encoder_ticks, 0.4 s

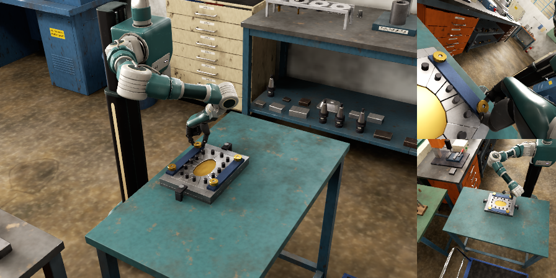R joints 103 47 -118 100 -63 101 36, 416 -226 57, 0 0 -100, -98 -22 0, 10, tips 13 29 124, 15 64 125, 6 44 63, -10 42 56, -22 40 51. Torso joints 649. Base. Camera 1162 -1478 993, -41 74 -53, 88 47 -3
3224,2587,708,3187,1335,3200,2453,10,13,29,124,15,64,125,6,44,63,-10,42,56,-22,40,51,649,0,0,2048

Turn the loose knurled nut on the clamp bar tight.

3211,2730,732,3169,1481,3012,2852,0,17,42,121,16,51,122,6,45,62,-10,43,56,-21,41,51,649,0,0,2048
